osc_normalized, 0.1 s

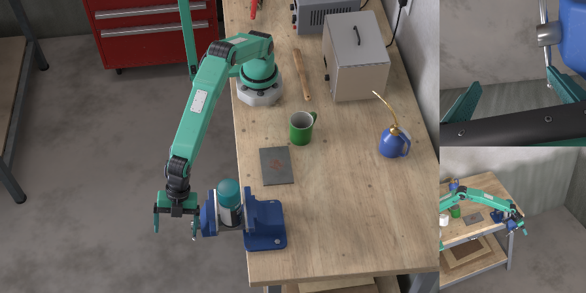R 605 -304 95, 35 -17 -92, 6 98 -16, 100. Camera 1437 -114 1564, -61 -2 -80, 6 100 -7

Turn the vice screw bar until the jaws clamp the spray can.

[0.007, 0.000, -0.090, 0.027, 0.061, 0.012, -0.82]
